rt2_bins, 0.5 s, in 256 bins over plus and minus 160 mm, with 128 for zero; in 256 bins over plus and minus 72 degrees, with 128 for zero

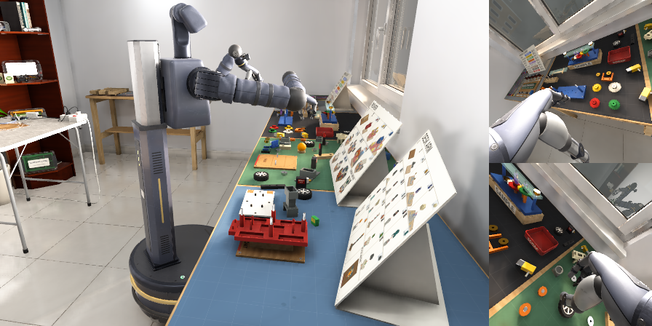R 648 -102 878, 2 4 -100, 93 -36 0, 19, tips 15 23 124, 15 70 125, 6 44 74, -10 40 66, -22 39 59. L 552 265 996, 0 0 -100, -100 0 0, 96, tips 15 12 123, 21 -106 124, 4 -106 125, -13 -107 122, -28 -104 102. Base. Camera -448 -1379 1216, 47 82 -33, 87 -50 0

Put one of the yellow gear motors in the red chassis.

0 175 193 94 124 130 134 205 128 128 128 128 128 128 128 128 128 128 128 128 128 128 128 128 128 128 128 128 128 0 128 128 128 128 128 128 128 128 128 128 128 128 128 128 128 128 128 128
